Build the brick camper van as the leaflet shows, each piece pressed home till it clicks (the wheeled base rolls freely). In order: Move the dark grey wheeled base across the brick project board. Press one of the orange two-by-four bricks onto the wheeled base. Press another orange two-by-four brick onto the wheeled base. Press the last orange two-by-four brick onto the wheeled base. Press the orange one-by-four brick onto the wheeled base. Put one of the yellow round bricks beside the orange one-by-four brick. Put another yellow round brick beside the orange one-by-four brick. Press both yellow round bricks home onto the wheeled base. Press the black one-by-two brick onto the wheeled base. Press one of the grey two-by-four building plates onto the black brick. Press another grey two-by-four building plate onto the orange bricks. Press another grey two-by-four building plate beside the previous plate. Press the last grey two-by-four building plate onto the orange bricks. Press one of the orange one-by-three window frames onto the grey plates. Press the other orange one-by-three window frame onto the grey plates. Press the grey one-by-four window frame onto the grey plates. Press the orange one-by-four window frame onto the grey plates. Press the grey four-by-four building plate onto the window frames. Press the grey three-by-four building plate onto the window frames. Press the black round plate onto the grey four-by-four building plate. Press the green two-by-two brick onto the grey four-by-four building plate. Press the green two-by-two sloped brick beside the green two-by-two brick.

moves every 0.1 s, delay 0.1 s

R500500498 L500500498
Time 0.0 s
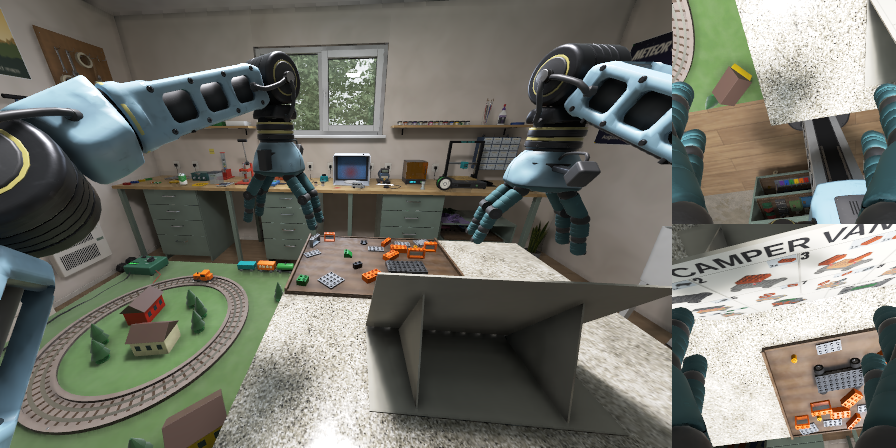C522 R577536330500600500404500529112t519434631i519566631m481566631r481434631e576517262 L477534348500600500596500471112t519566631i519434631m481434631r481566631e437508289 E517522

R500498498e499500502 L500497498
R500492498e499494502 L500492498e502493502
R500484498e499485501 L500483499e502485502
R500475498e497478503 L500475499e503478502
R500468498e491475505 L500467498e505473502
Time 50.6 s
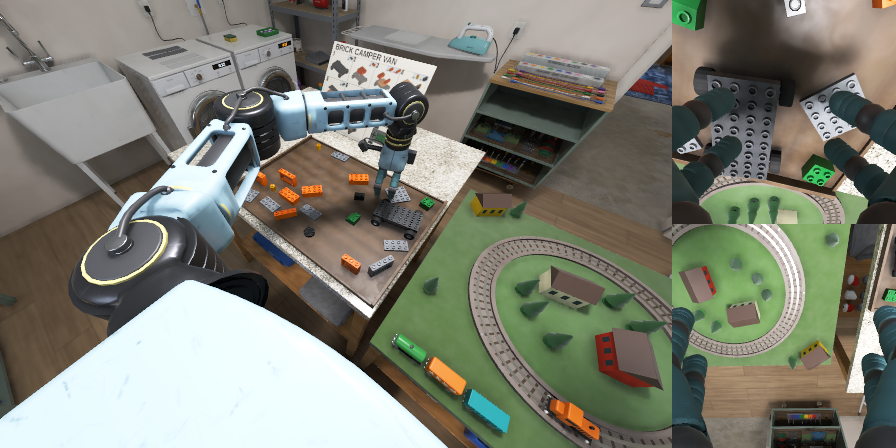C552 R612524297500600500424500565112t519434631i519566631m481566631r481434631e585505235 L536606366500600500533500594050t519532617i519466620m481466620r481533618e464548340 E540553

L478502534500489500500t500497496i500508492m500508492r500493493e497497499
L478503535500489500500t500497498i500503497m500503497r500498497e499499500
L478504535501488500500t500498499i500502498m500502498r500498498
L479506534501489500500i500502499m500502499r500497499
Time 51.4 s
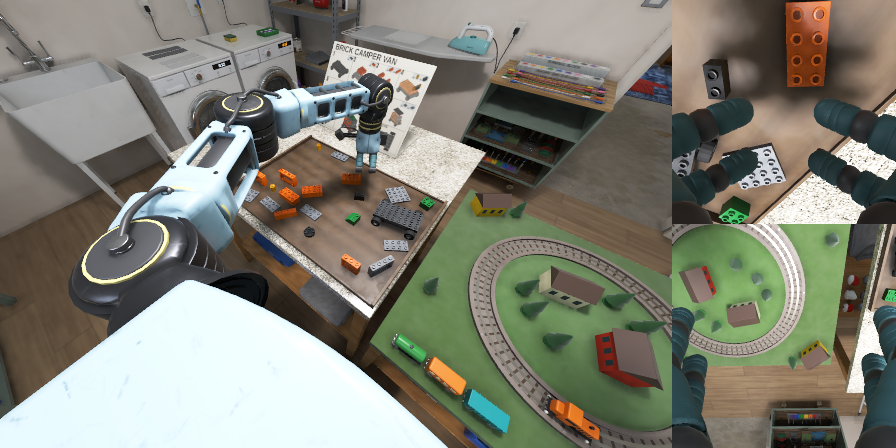C552 R612524297500600500424500565112t519434631i519566631m481566631r481434631e585505235 L523610389500600499509501600031t519523609i519476609m481476609r481523609e463549340 E540553

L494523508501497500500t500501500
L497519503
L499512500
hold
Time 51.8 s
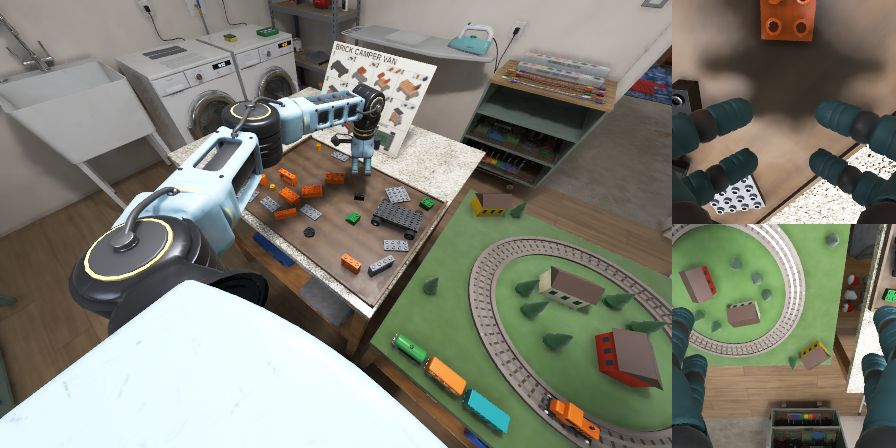C552 R612524297500600500424500565112t519434631i519566631m481566631r481434631e585505235 L520617392500600500505500600032t519524609i519476609m481476609r481524609e465552339 E540553

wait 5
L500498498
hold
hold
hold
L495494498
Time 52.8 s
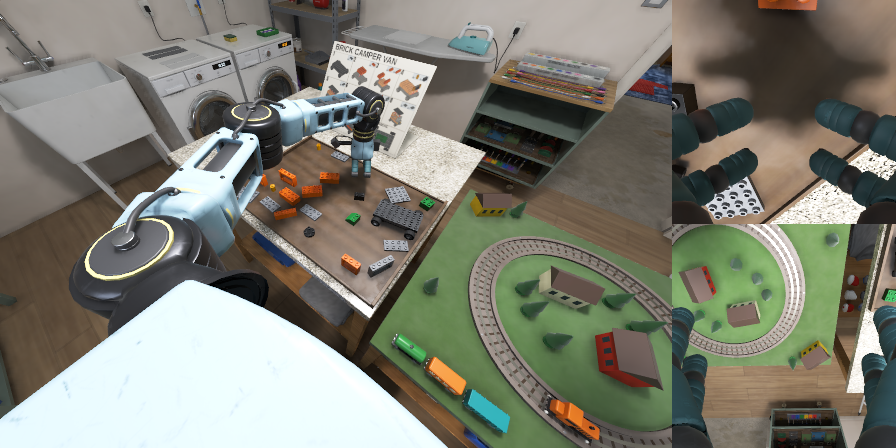C552 R612524297500600500424500565112t519434631i519566631m481566631r481434631e585505235 L520618392500600500505500600033t519524609i519476609m481476609r481524609e465553339 E540553

L487490499500501500500
L469488500500502500500
L452490502
L443496502500503500500
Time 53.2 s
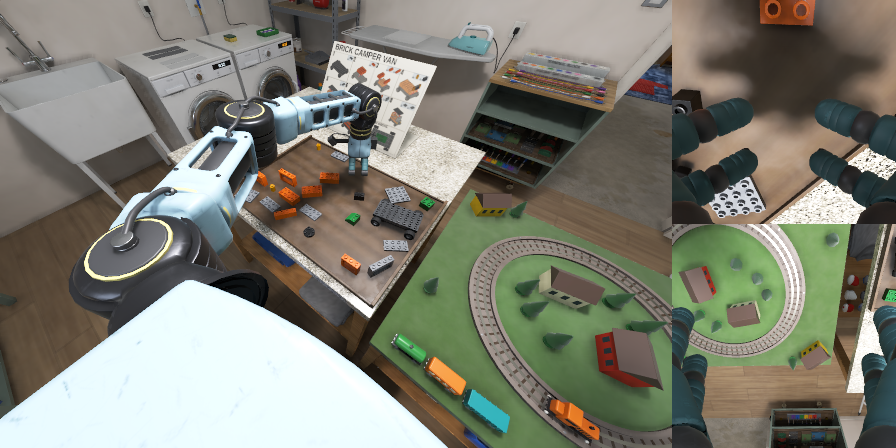C552 R612524297500600500424500565112t519434631i519566631m481566631r481434631e584505235 L517616392500600500506500600033t519524609i519476609m481476609r481524609e461551340 E540553

L443502502
L456507501
L471509500499502501500
L486507499
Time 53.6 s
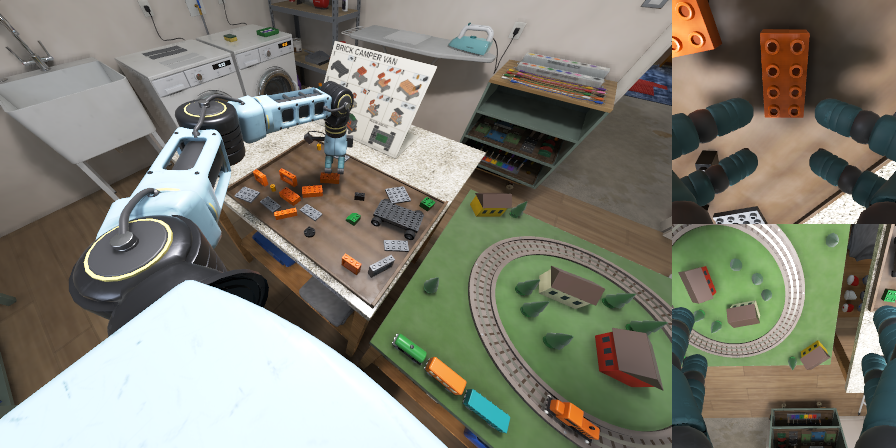C552 R612523297500600500424500565112t519434631i519566631m481566631r481434631e585505235 L500616394500600501508499600033t519524609i519476609m481476609r481524609e447551339 E540553

hold
L498501499500500500500
hold
hold
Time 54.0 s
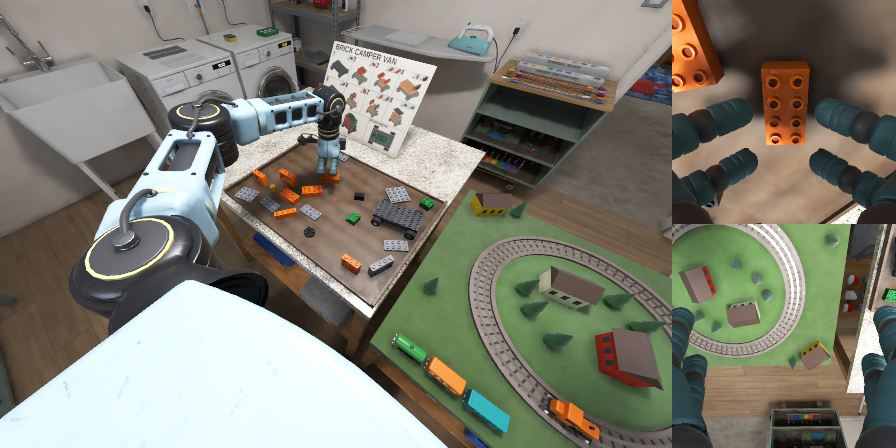C552 R612524297500600500424500565112t519434631i519566631m481566631r481434631e585505235 L496618394500600500510500600033t519524609i519476609m481476609r481524609e444552338 E540553

hold
L500505499
L500511499500499500500
L500517499
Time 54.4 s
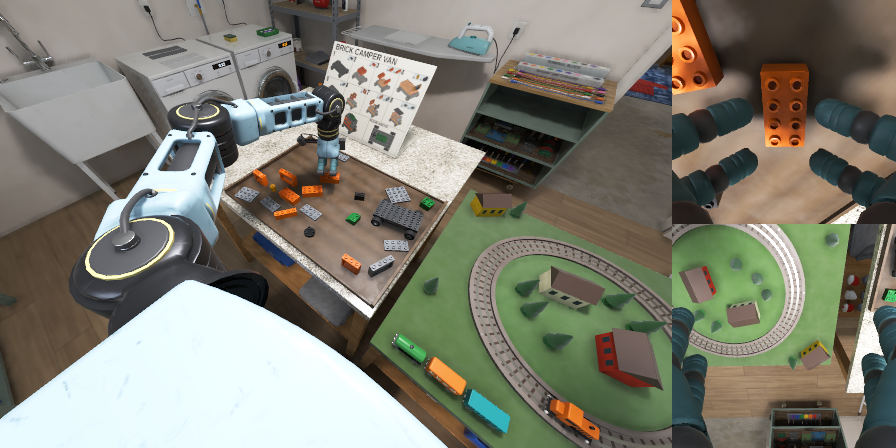C552 R612524297500600500424500565112t519434631i519566631m481566631r481434631e585505235 L496618394500600500510500600033t519524609i519476609m481476609r481524609e444552338 E540553

L500517498501498500500
L501512498501499500500
hold
L500502498
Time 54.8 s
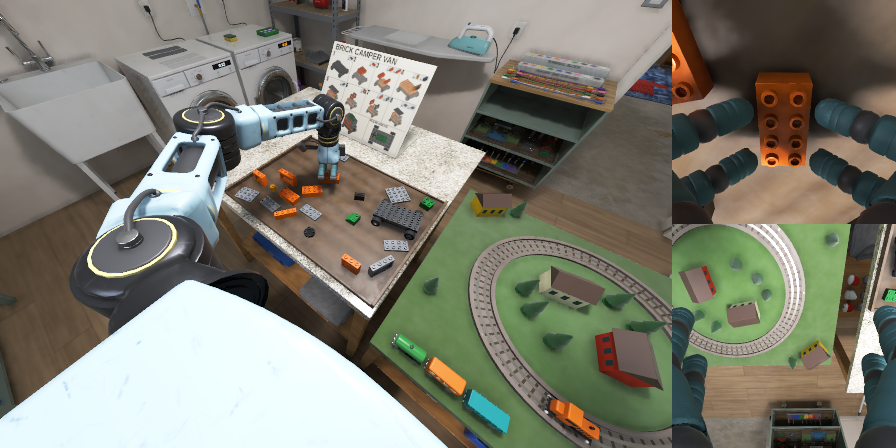C552 R612524297500600500424500565112t519434631i519566631m481566631r481434631e585505235 L496624394500600500508500600033t519524609i519476609m481476609r481524609e445554338 E540553

hold
hold
hold
Lt500488500i500512500m500512500r500488500
Lt500498499i500503499m500503499r500497499
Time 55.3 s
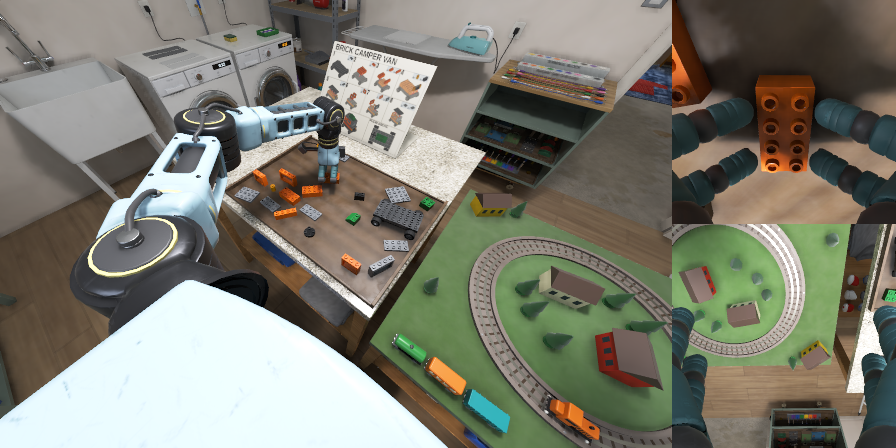C552 R612524297500600500424500565112t519434631i519566631m481566631r481434631e585505235 L496625394500600500508500600033t519524609i519476609m481476609r481524609e445554338 E540553

Lt500497500i500503500m500504500r500497500
Lt500500499i500501499r500499499
Lt500496499i500504498m500504498r500496498
Li500505498r500495498
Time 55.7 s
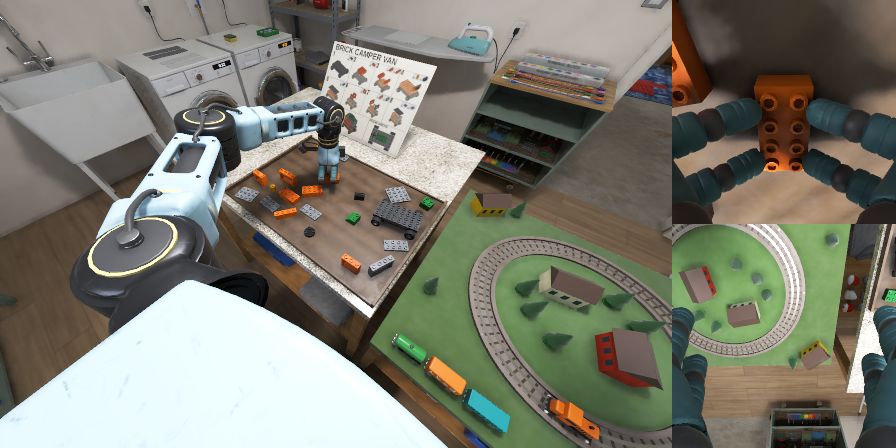C552 R612524297500600500424500565112t519434631i519566631m481566631r481434631e585505235 L496624394500600500508500600021t519518608i519481608m481482608r481518608e445554338 E540553

Lm500504498
Lt500497499m500504498
Li500505498m500505498r500495498
Lt500496498i500506497
L501495498m500506497r500494497
L502485497
L511471490500503500500
L526458478500506500500
L542454465500510500500
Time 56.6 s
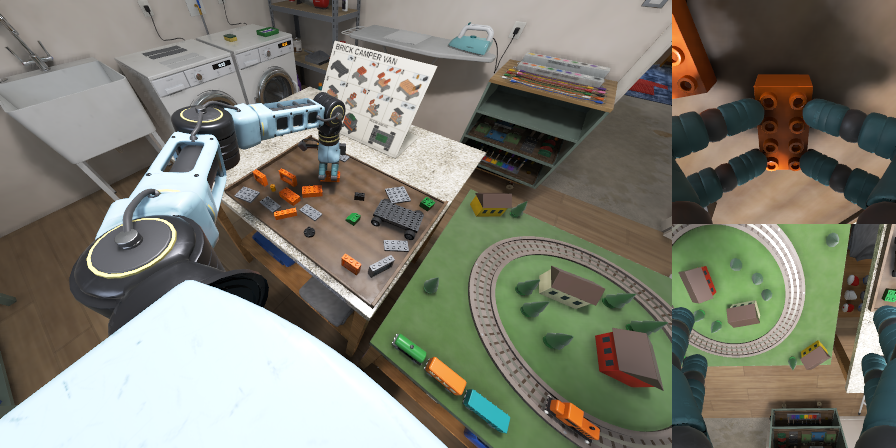C553 R612524297500600500424500565112t519434631i519566631m481566631r481434631e585505235 L497621393500600500509500600020t519518608i519481608m481482608r481518608e445553338 E540553

L554459455500512500500e518486505
L562470449500514500500e526488504
L567481446499515500500e535491504
L568491444499516500500
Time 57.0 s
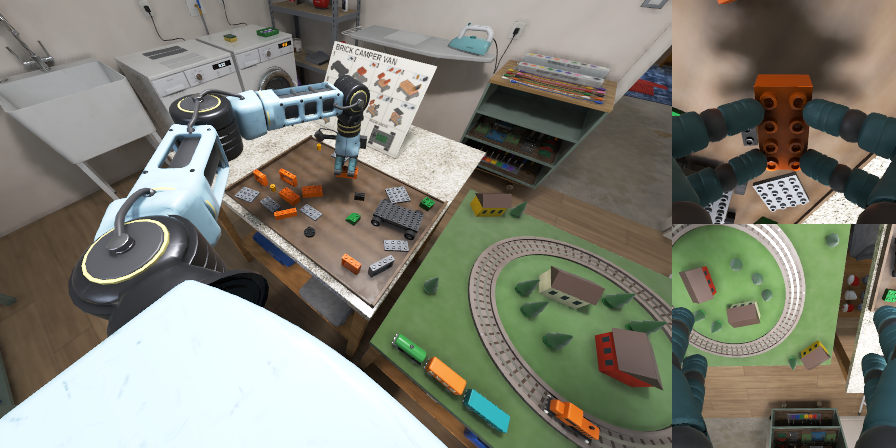C552 R612524297500600500424500565112t519434631i519566631m481566631r481434631e585505235 L512608382500600501520499598020t519518608i519481608m481482608r481518608e448548339 E540553

L568499443499516500500
L565507445500515500500
L560514449500514500500
L548519459500511499500
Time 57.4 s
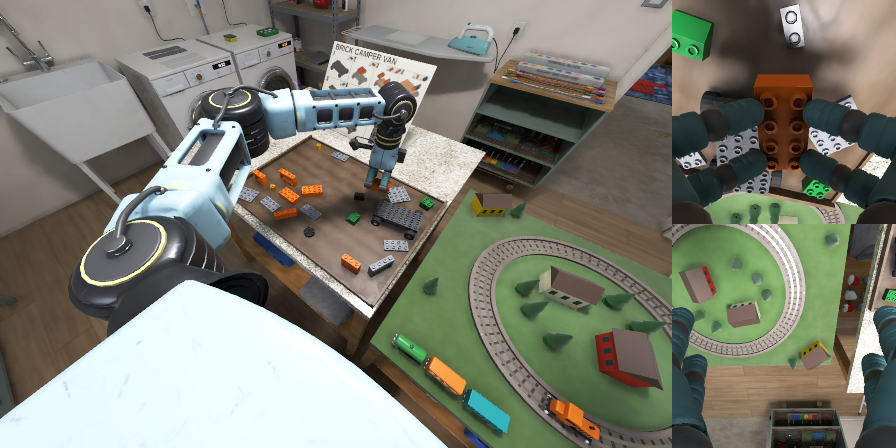C552 R612524297500600500424500565112t519434631i519566631m481566631r481434631e585505235 L534607364499600500537500593020t519518608i519481608m481482608r481518608e461547340 E540553

L533520472499508499500
L518516484
L507510493
hold
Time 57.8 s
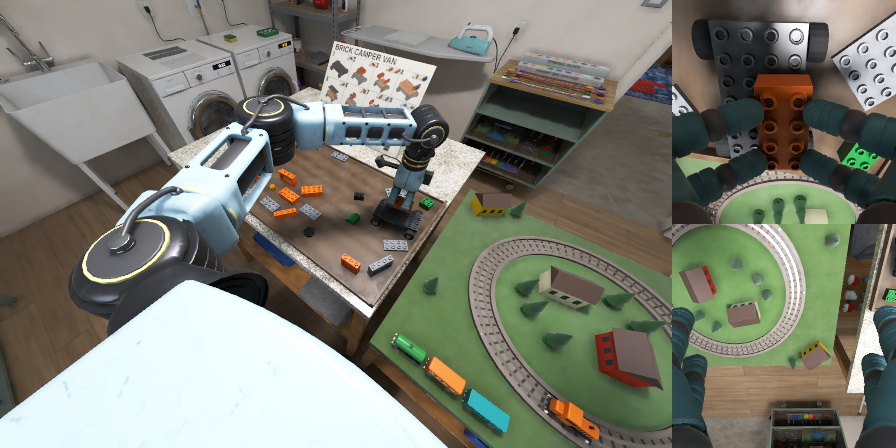C552 R612524297500600500424500565112t519434631i519566631m481566631r481434631e584505235 L546613354499600500547500588020t519518608i519481608m481482608r481518608e472550339 E540553

hold
hold
hold
hold
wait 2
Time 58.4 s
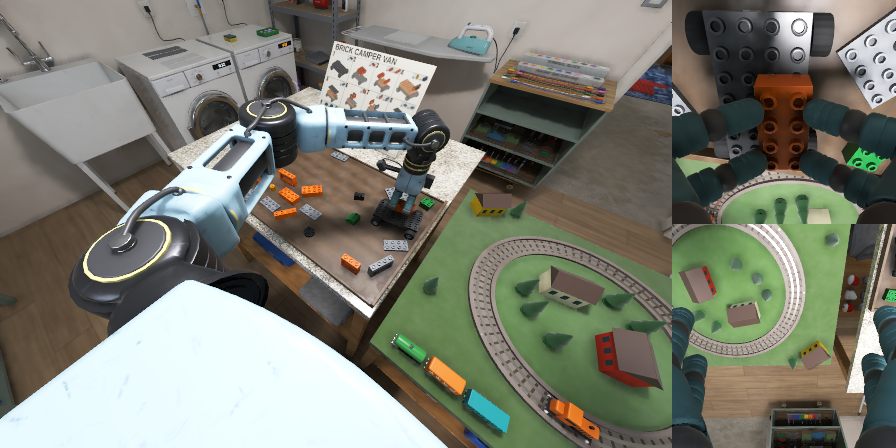C552 R612524297500600500424500565112t519434631i519566631m481566631r481434631e585505235 L547614353500600500547500588020t519518608i519481608m481482608r481518608e472551339 E540553

hold
L499501500501501500500
L498502500
L498502500501501500500
hold
L499501499
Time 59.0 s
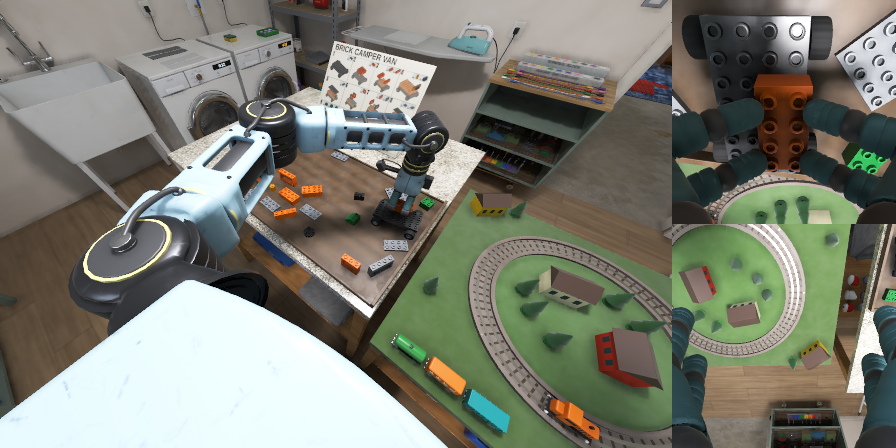C552 R612524297500600500424500565112t519434631i519566631m481566631r481434631e584505235 L547615354500600500548500588020t519518608i519481608m481482608r481518608e472551339 E540553

hold
L499502499
L500503499
L500506499
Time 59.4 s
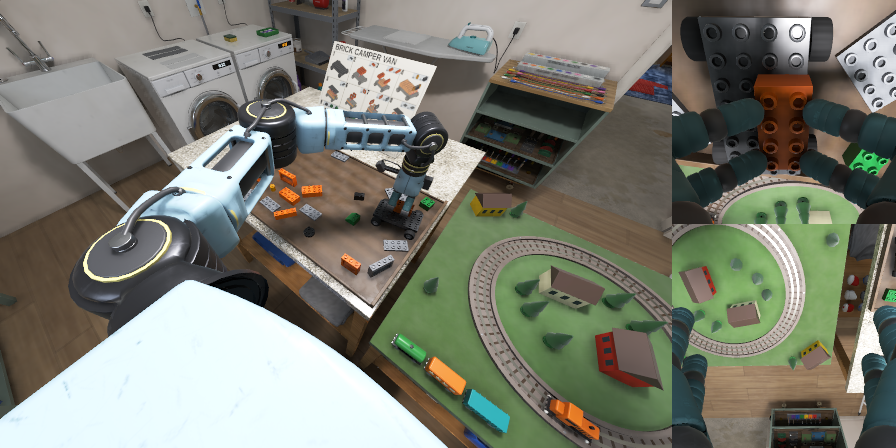C552 R612524297500600500424500565112t519434631i519566631m481566631r481434631e584505235 L547615354500600501548500588020t519518608i519481608m481482608r481518608e472551339 E540553

L500510500
L500516501
L500520502
L500520503
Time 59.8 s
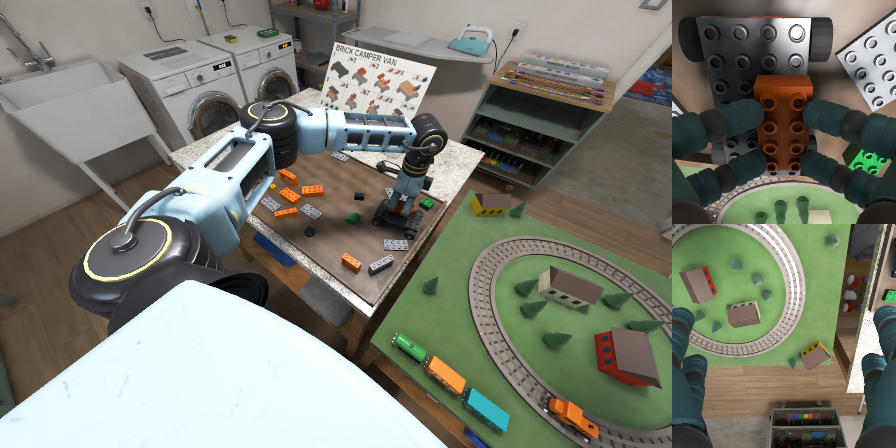C552 R612524297500600500424500565112t519434631i519566631m481566631r481434631e585505236 L548616355501600501548499588020t519518608i519481607m481482607r481518607e473552340 E540553

L499519503
L498512501
L497505500
L498504500
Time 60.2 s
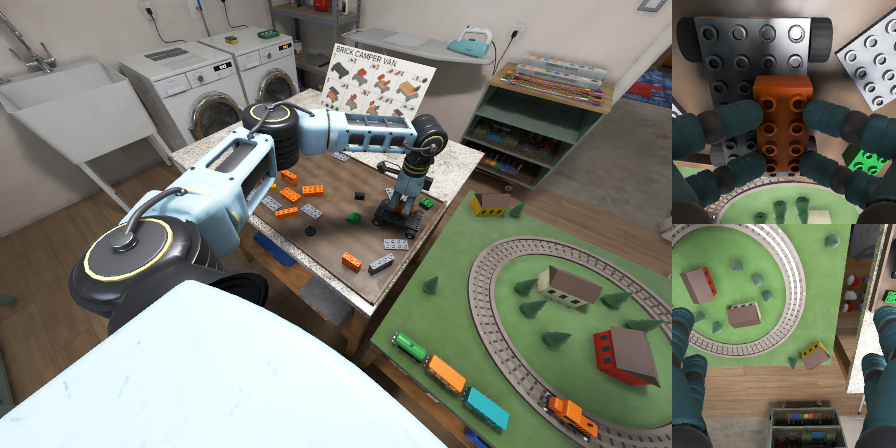C552 R613524298500600500424500565112t519434631i519566631m481566631r481434631e585505238 L548616355501600501548499588021t519518607i519481606m481481606r481518607e474552340 E540553

hold
hold
hold
hold
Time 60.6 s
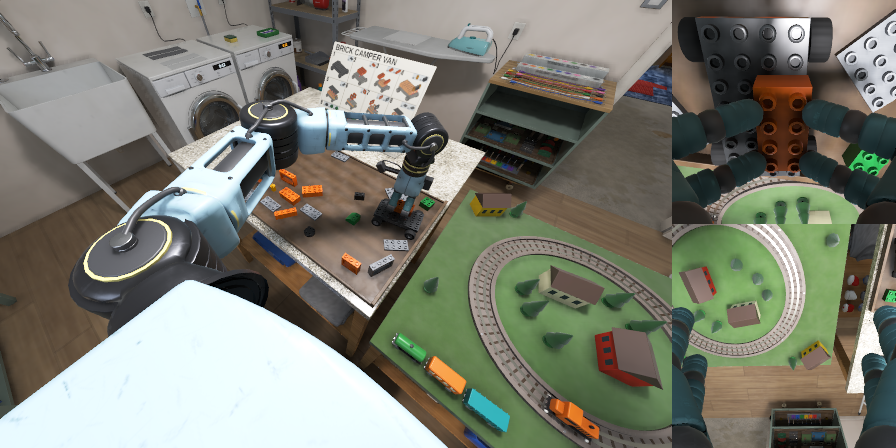C552 R612524297500600500424500565112t519434631i519566631m481566631r481434631e585505236 L547615354500600501548499588020t519517608i519481607m481481607r481518607e473552339 E540553

hold
hold
L498501499
L498498499
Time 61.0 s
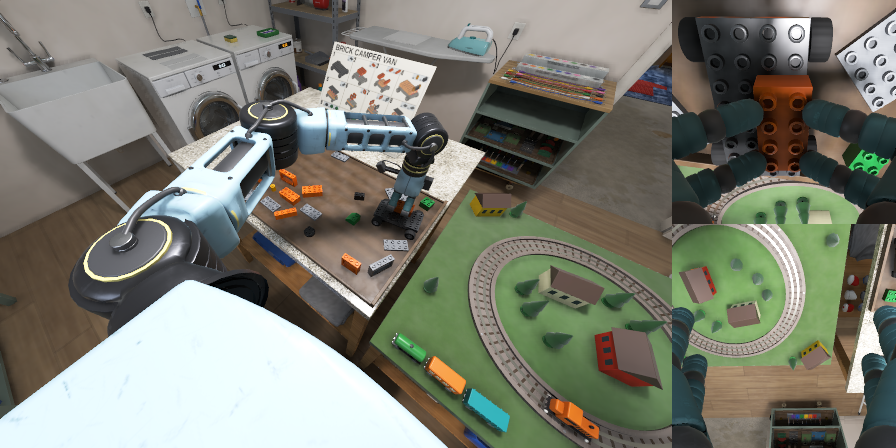C552 R612524297500600500424500565112t519434631i519566631m481566631r481434631e585505236 L547615354500600501548499588020t519518608i519481607m481481607r481518607e473552339 E540553

L499497499
L499496499
hold
hold
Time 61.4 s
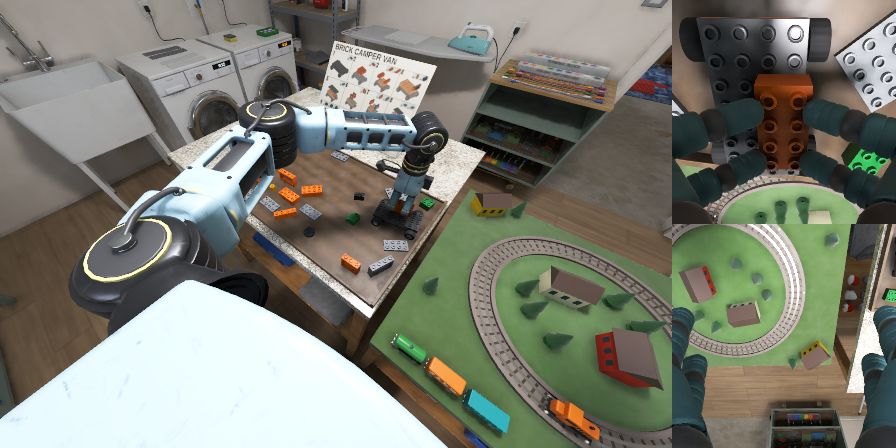C552 R612524297500600500424500565112t519434631i519566631m481566631r481434631e584505235 L547615354500600500548500588020t519518608i519481608m481481608r481518608e472551338 E540553

hold
hold
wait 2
L501500498
L501500498499500500500
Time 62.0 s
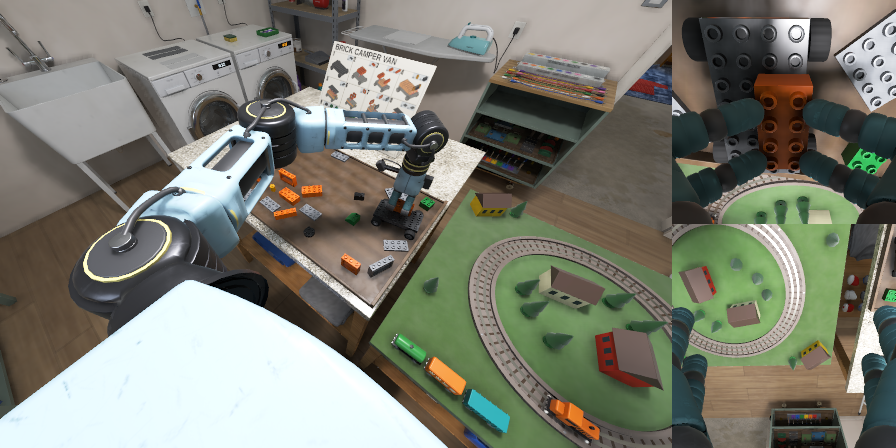C552 R612524297500600500424500565112t519434631i519566631m481566631r481434631e584505235 L547615354500600500548500588020t519518608i519481608m481481608r481518608e472551339 E540553

hold
L500501498
hold
L499502499
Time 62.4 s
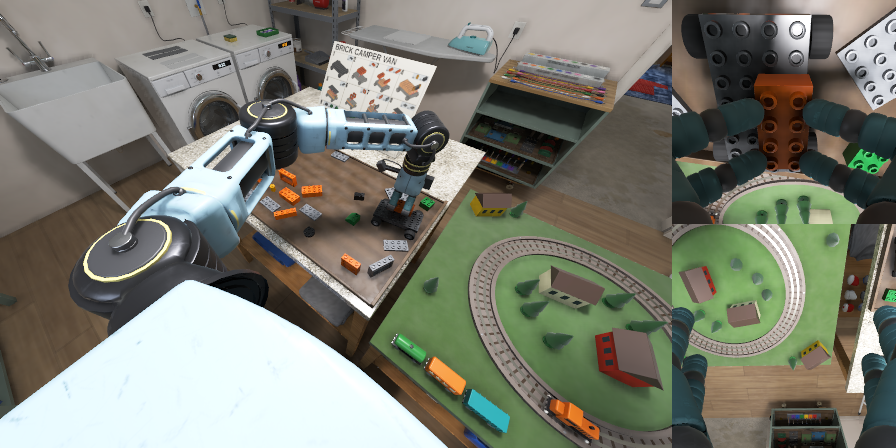C552 R612524297500600500424500565112t519434631i519566631m481566631r481434631e584505235 L547615353500600500548500588020t519518608i519481608m481481608r481518608e472551339 E540553

L499503499
L500507500
L500510500
L500515501
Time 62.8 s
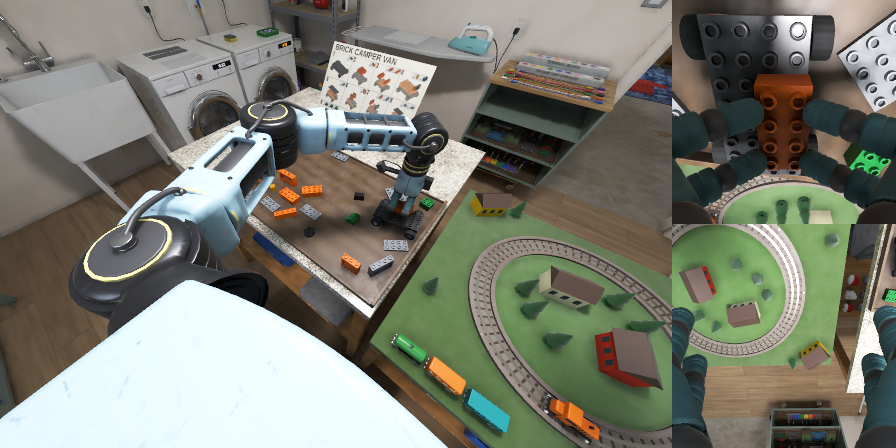C552 R612523297500600500424500565112t519434631i519566631m481566631r481434631e585505235 L547616354500600500548500588020t519518608i519481608m481482608r481518608e472552339 E540553

L500519502
L500519503
L500515502
L499508501
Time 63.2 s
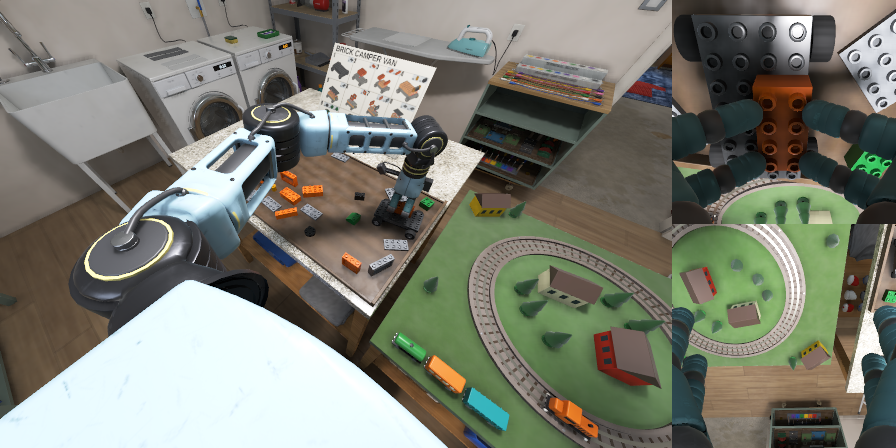C552 R613524297500600500424500565112t519434631i519566631m481566631r481434631e585505237 L548617355501600500548500588020t519517607i519481607m481481607r481517607e474553340 E540553

L498501500
L498500500
hold
hold
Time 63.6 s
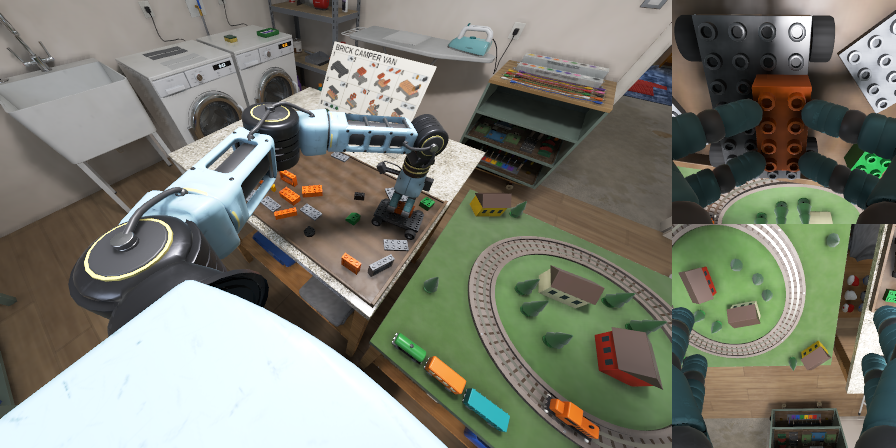C552 R613524297500600500424500565112t519434631i519566631m481566631r481434631e585505236 L548616354500600499548501588020t519517607i519481607m481481608r481517607e473552339 E540553

hold
hold
hold
L499500499t500498500i500503499m500503499r500497499
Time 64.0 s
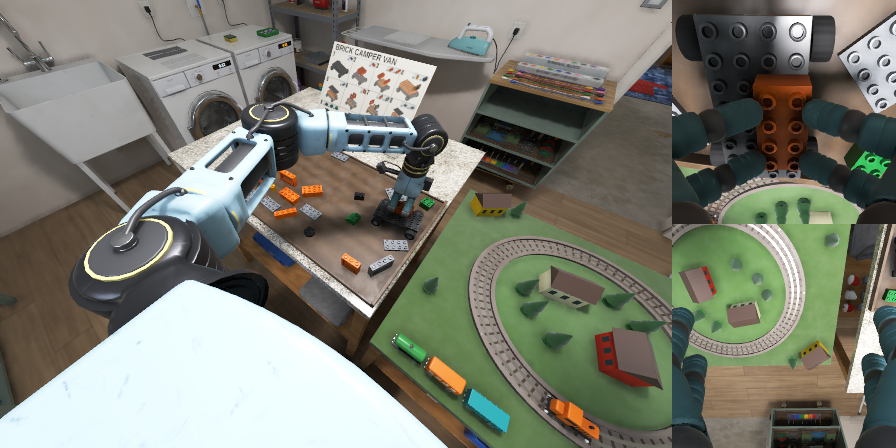C552 R612524297500600500424500565112t519434631i519566631m481566631r481434631e585505236 L547616354500600500548500588020t519517608i519481608m481481608r481517608e473552339 E540553

L499498499t500500499i500500499m500500499r500500499
L499491499t500502500i500498500m500498500r500502500
L497483500500501500500t500505500i500496500m500496500r500505500
L482475504500507499500t500509503i500492504m500492504r500509503
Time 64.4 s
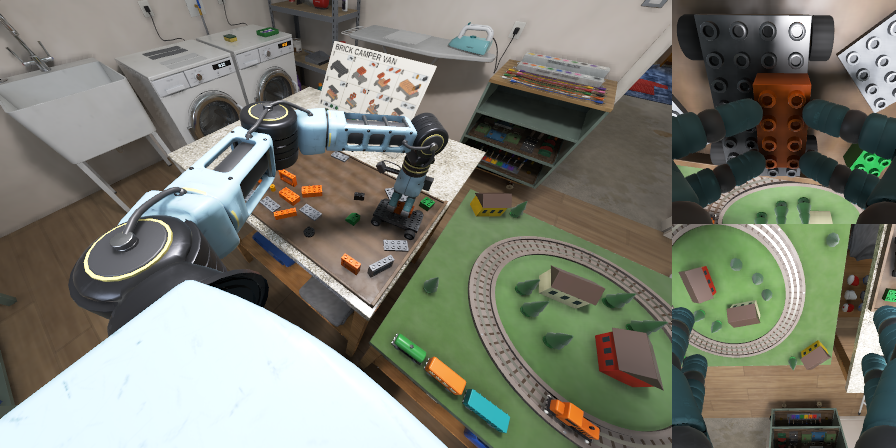C552 R612524297500600500424500565112t519434631i519566631m481566631r481434631e584505235 L547615353500600500548500588022t519518608i519480608m481480608r481518608e472552338 E540553

L464473510499515497500t500514508i500486509m500486509r500515509
L447478515498523496500t500512509i500488509m500488509r500513509
L436486519496527496500t500509506e439494501
L430494520495530496500
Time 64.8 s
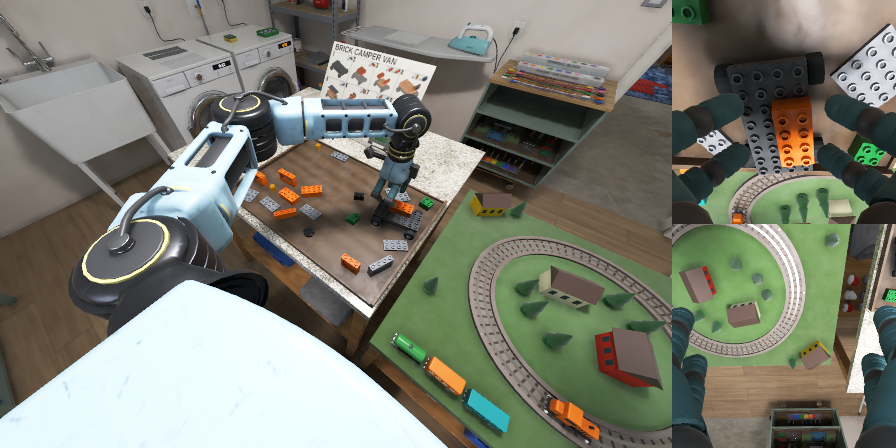C552 R612524297500600500424500565112t519434631i519566631m481566631r481434631e584505235 L536608357503600498562499579048t519532616i519468616m481468616r481532616e462549340 E540553

L428498521495531496500m500498501r500502501
L429501520495531497500
L429503520495531497500
L429506521494531498500
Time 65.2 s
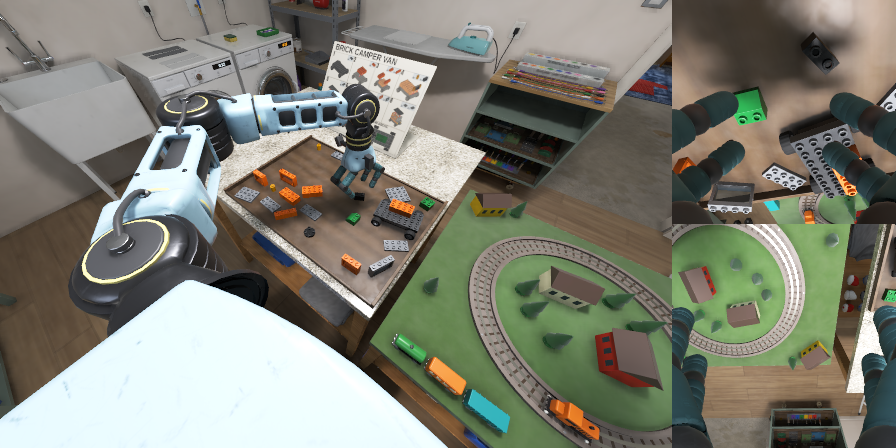C552 R612524297500600500424500565112t519434631i519566631m481566631r481434631e585505235 L514607364506599491585500553052t519534617i519466617m481466617r481534617e442549338 E540553

L430509520494530498500
L435513519495528499500
L443516516495525499500
L458517511497519500500
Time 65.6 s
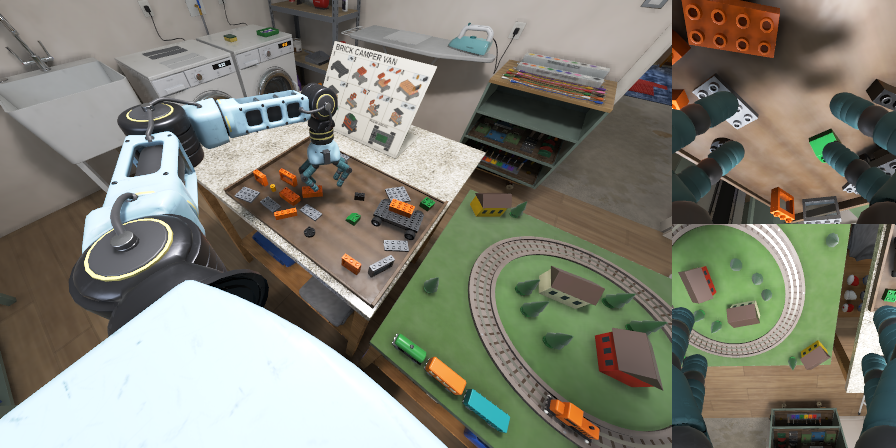C552 R612524297500600500424500565112t519434631i519566631m481566631r481434631e585505235 L492610371504598483597500523052t519534617i519466617m481465617r481534617e430550333 E540553

L474516507498512500500
L487511503
hold
hold
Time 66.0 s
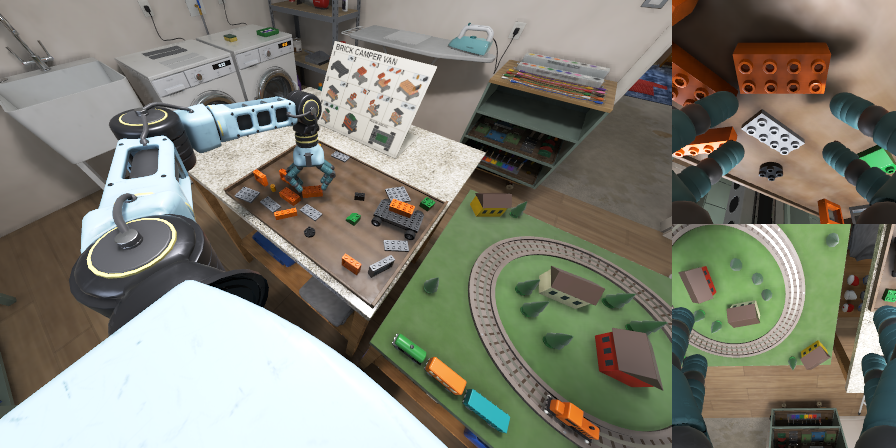C552 R612524297500600500424500565112t519434631i519566631m481566631r481434631e585505235 L483615373502598480600500510052t519534617i519466617m481465617r481534617e427551332 E540553

hold
hold
L500505498
L500511498
L500516498500499500500
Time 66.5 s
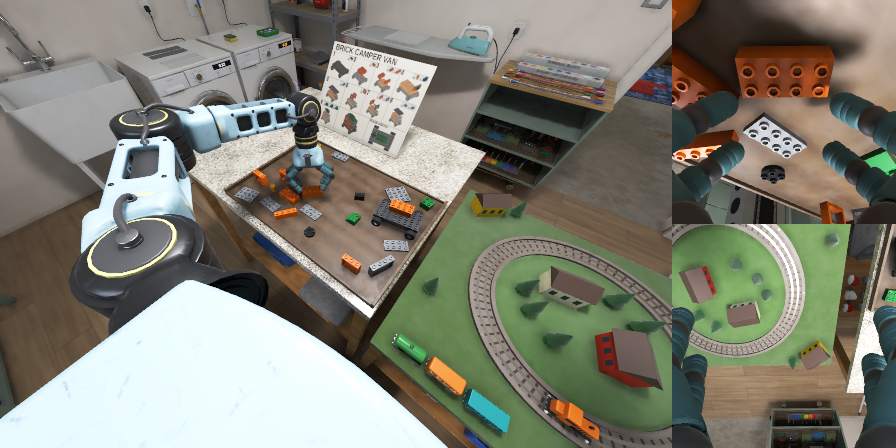C552 R612524297500600500424500565112t519434631i519566631m481566631r481434631e585505235 L483616373502598480600500510052t519534617i519466617m481465617r481534617e427551332 E540553

L500517498
L500512498
hold
hold
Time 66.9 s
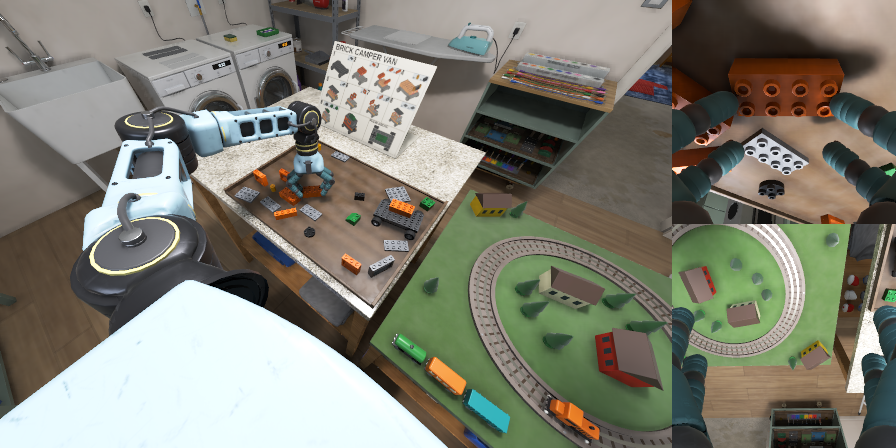C552 R612524297500600500424500565112t519434631i519566631m481566631r481434631e585505235 L483621373502598480599500511052t519534617i519466617m481465617r481534617e427552332 E540553

L500501498t500501501
hold
Li500499500
Lt500494495m500507495r500494495
hold
Lt500494495m500506495r500494495
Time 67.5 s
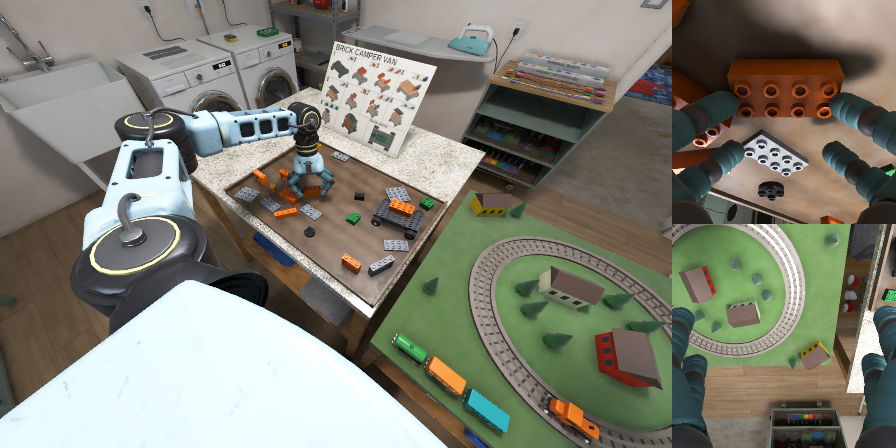C552 R612524297500600500424500565112t519434631i519566631m481566631r481434631e585505235 L483621373503598481599499511052t519533616i519465617m481466617r481533617e427552332 E540553

Lt500501501m500504497r500496497
Lm500503497r500497497
hold
Lt500496498i500504499m500502499r500498499
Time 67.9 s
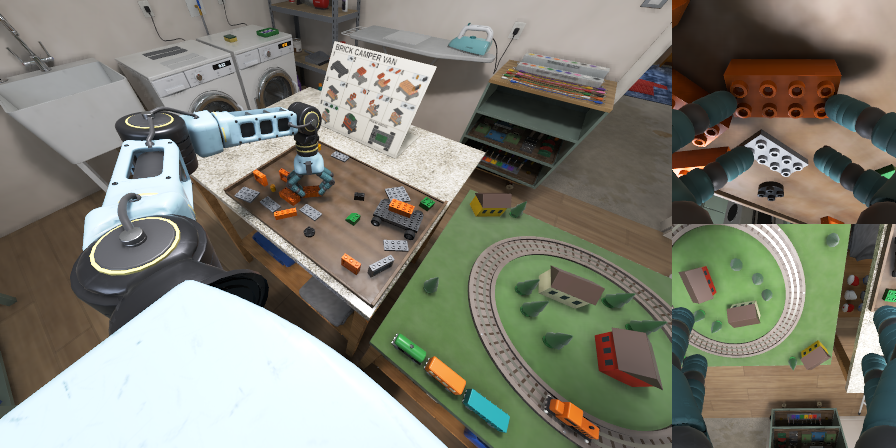C552 R612524297500600500424500565112t519434631i519566631m481566631r481434631e585505235 L483622373502598480599500511050t519531615i519465618m481473612r481527611e427552332 E540553

Lt500494497i500506499m500504499r500496499
Li500507499
Lt500493496i500509498m500504499r500496499
Lt500492496i500511496m500504498r500496498
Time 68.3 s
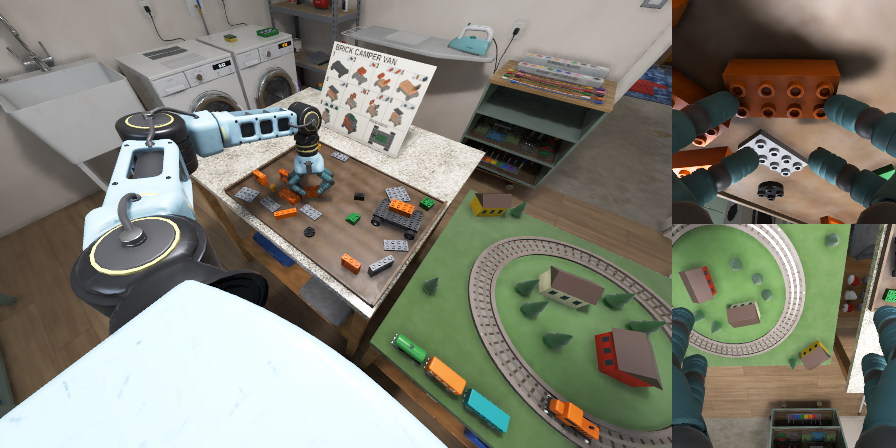C552 R612524297500600500424500565112t519434631i519566631m481566631r481434631e585505235 L483621373502598481599500511047t519530614i519467617m481477610r481523610e427552332 E540553

Lt500492495i500512494m500504497r500496497
L500496498
L501487498
L509472494500502500500
L522455487500506500500
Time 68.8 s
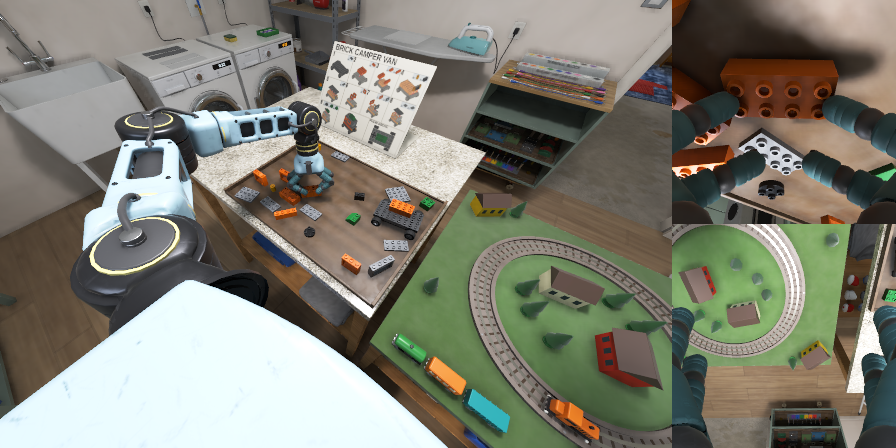C552 R612524297500600500424500565112t519434631i519566631m481566631r481434631e585505235 L483621373502598480599500511047t519529613i519466617m481481607r481519607e427552332 E540553

L537448478500511500500e514487509
L550451470500515500500
L560461465500518500500
L566472461500520500500
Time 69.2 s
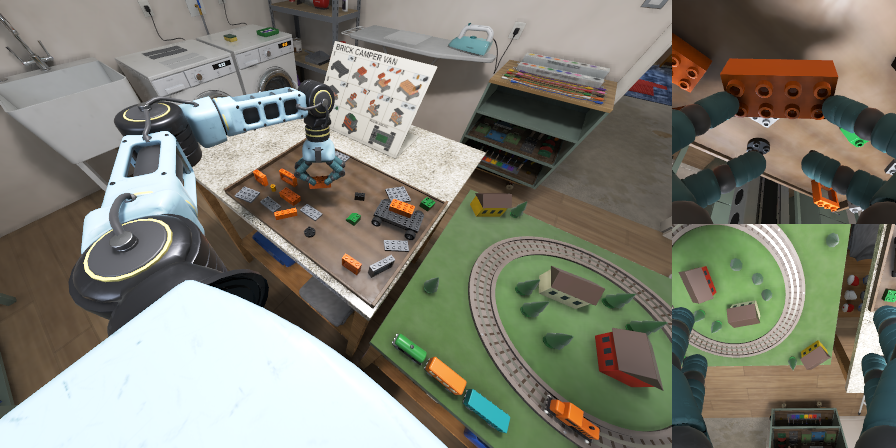C552 R612524297500600500424500565112t519434631i519566631m481566631r481434631e585505235 L493606368500598481600500501047t519529613i519466617m481481607r481519607e430549334 E540553

L569481460500521500500
L571489459500521500500
L572497458500521500500e563497510
L571505458499521500500
